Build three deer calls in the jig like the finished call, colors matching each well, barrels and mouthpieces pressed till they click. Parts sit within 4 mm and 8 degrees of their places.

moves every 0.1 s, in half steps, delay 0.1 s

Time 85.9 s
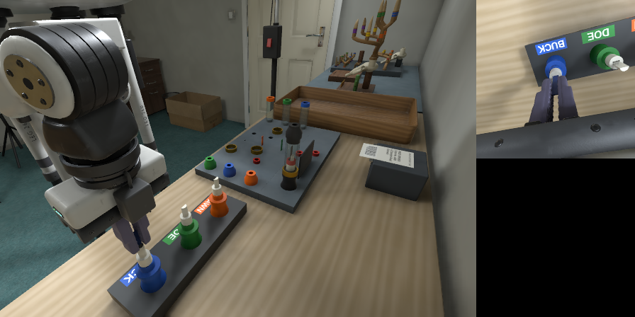C533 R462570301494600505554500584008e381522330

hold
hold
hold
hold
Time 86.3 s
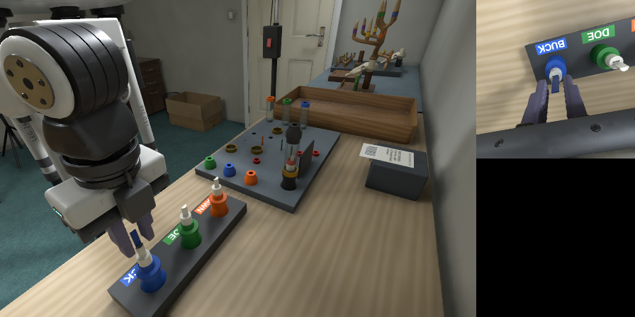C533 R462570301494600505554500584021e381522330

hold
R500474500
R501448501500498500500
R509446516500486500500
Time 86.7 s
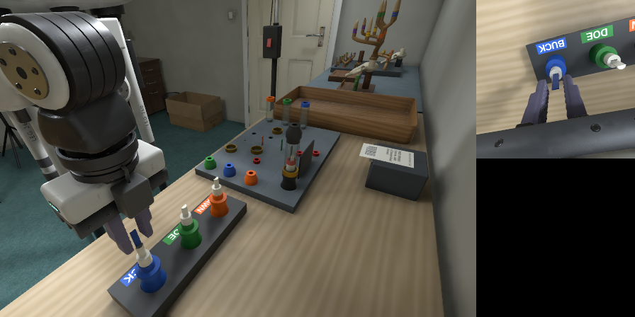C533 R462566301493600505553500585021e382521330

R520462531500472500500
R534478550500456500500
R545490565499444499500
R549500575500436497500
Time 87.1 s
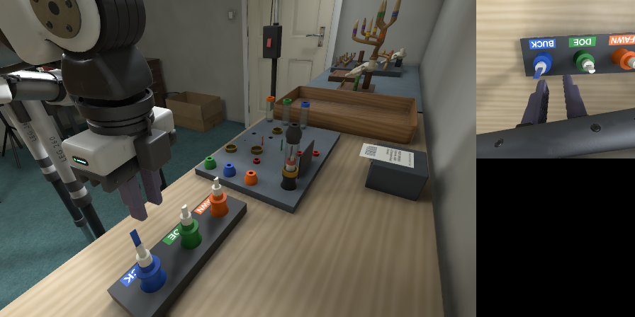C533 R468559309493600503531500595021e385517331

R550506576501434499500
R551508575501434499500
R551510575500434497500e537492499
R550510573500434497500e535482503
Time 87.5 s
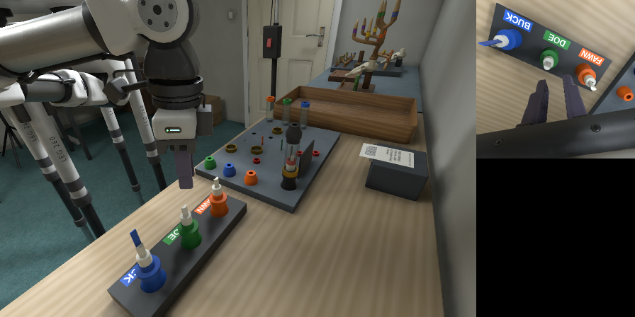C533 R478560325494600499482499598021e391518330

R549510575501434499500e541492501
R550512576501434499500
R550514576501434499500
R551514575501434499500
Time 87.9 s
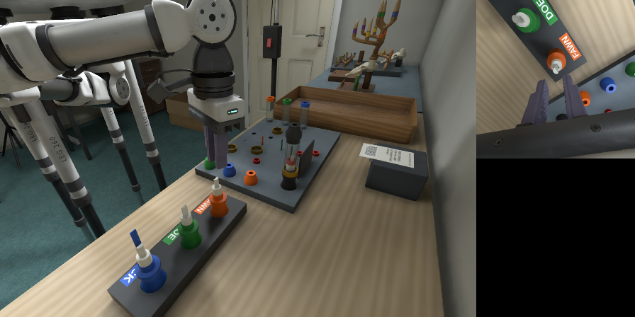C533 R489562342496600497437500578021e400517330

R551514575501434499500
R551514575501434499500
R550514576501434499500
R551514578503434500500
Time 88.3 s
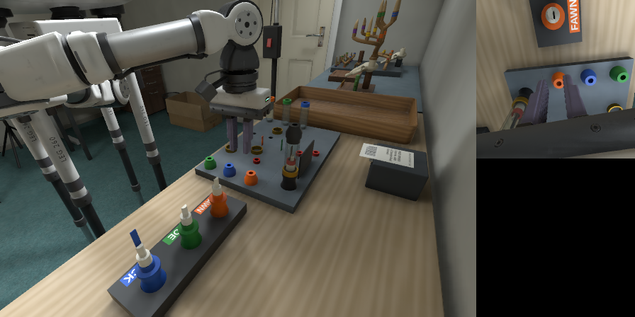C533 R499565358498600496408500538021e413520330

R550514576503434500500
R550514576501434499500
R550516576501434499500
R550518576503436500500
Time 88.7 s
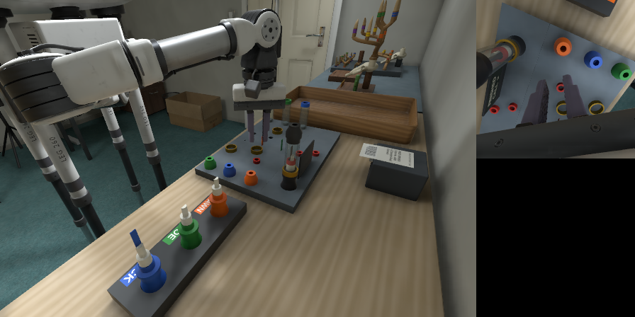C533 R510568375500600497401500490021e429523333

R550518576503436500500
R550520576503434500500
R550524576503434500500
R547528573503436500500
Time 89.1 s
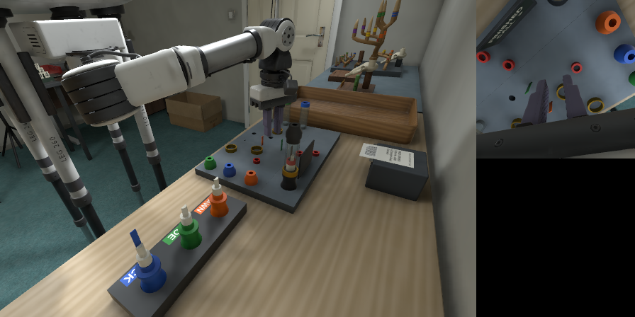C533 R520573392500600499417500444021e444527339

R543532569500442500500
R530538548500458500500
R517538528500476500500
R508522509
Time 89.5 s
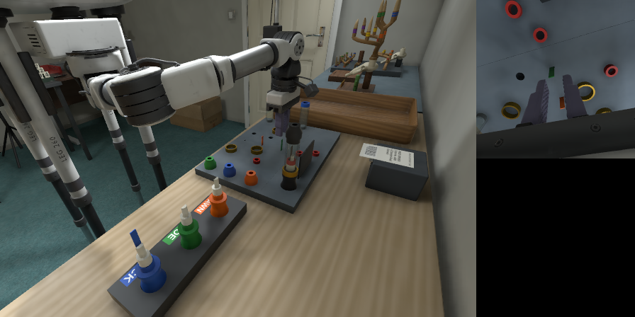C533 R528580404500600500443499418021e457531347

R501508501501498499500
hold
hold
R500516500
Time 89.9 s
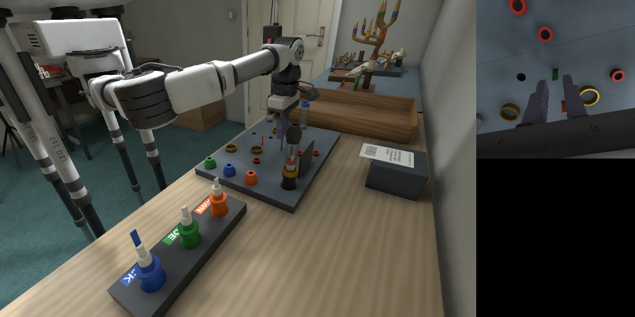C533 R528582405500600500445500416021e458533348

R500530500
R500534500
R501528499500500500487
R500518500
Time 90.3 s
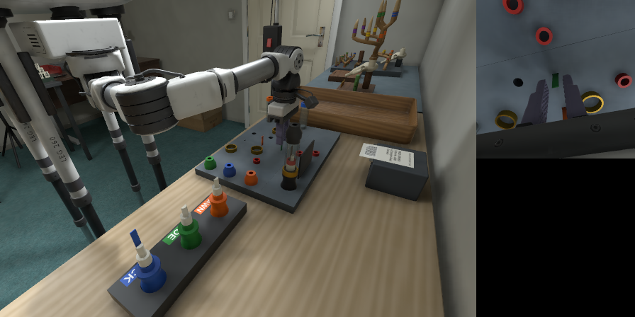C533 R528588405500600500445500417021e458535348

R500508500
hold
hold
hold
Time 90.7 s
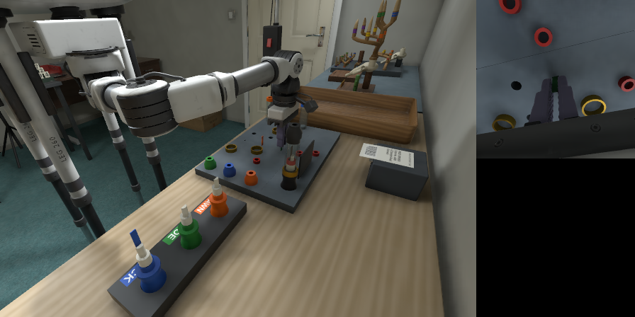C533 R528589405500600500445500417008e458537347

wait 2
R500472500
R496446496
R482438474
R466446447
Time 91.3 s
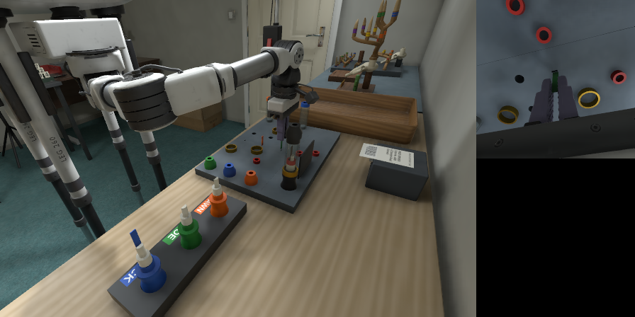C533 R528582404500600500445500416008e457534347

R451452428501500501500
R443456419
R442462415500498503500e418466461
R441468413e414464465
